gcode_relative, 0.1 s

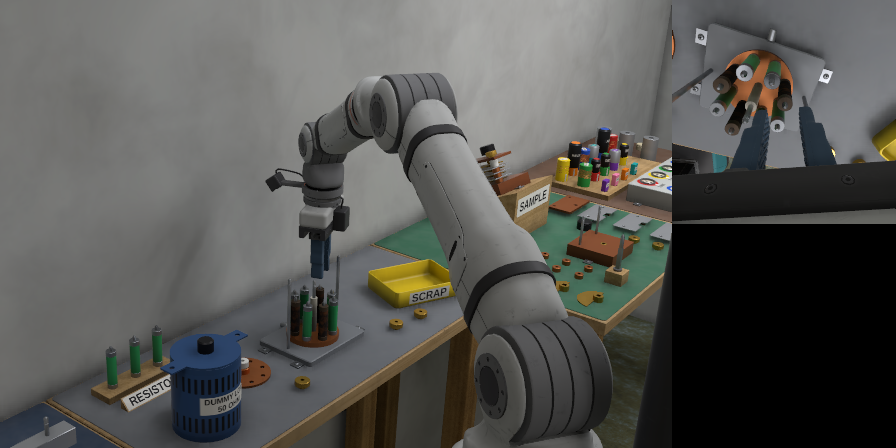R 560 -494 925, -1 0 -100, 18 -98 0, 25. Camera -109 852 1603, 40 -84 -37, -90 -44 4

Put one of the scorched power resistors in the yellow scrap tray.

G91 G1 X0.3 Y-0.4 Z-6.4
